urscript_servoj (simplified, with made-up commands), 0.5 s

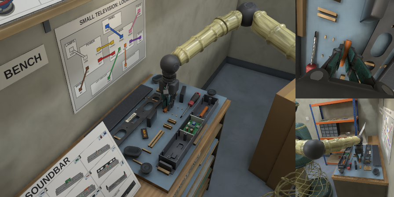R joints 110 53 61 106 99 75 -20, 725 -291 44, -1 1 -100, 93 -36 -1, 15. Torso joints 570. Base. Camera 631 727 897, 15 -77 -62, -98 -18 -1
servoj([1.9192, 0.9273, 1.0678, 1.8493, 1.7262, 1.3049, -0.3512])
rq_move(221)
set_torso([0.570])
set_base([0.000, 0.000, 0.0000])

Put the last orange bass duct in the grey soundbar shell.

servoj([1.9349, 0.9174, 1.0950, 1.8658, 1.7419, 1.3352, -0.3242])
rq_move(235)
set_base([0.000, 0.000, 0.0001])
